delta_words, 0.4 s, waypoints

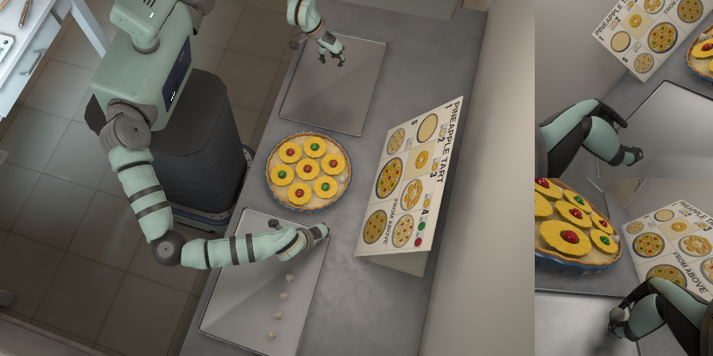R 23 1272 343, 0 100 0, 88 0 48, 11, tips 12 22 104, 13 55 105, 5 37 60. L 89 1158 864, -1 100 0, -95 -1 32, 24, tips 13 -14 105, 13 -65 106, 5 -37 62. Base. Camera 1293, -9 92 39, 100 9 0

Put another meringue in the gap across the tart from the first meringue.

R left 17 up 37 away 36 ccw 7 close 11t500503499i500497499m500500500 L right 0 open 1t501500500i500499500m500500500 B500500500
